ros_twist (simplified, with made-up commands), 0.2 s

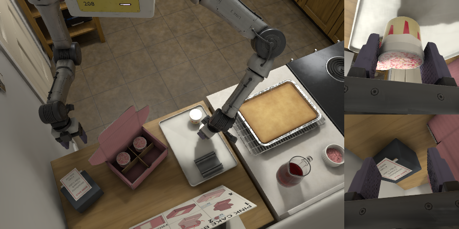R 433 -160 161, 23 23 -95, -27 95 17, 66. L 329 371 73, -20 -23 -95, 75 -67 0, 57. Base. Camera 888 240 1242, -48 -2 -88, -3 100 0

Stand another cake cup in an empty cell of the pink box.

right_twist: {linear: {x: 0.000, y: 0.000, z: 0.000}, angular: {x: 0.00, y: 0.00, z: 0.00}}
right_gripper: {position: 0.066}
left_twist: {linear: {x: 0.029, y: -0.047, z: 0.177}, angular: {x: 0.00, y: 0.00, z: 0.00}}
left_gripper: {position: 0.055}
cmd_vel: {linear: {x: 0.000, y: 0.000}, angular: {z: 0.00}}
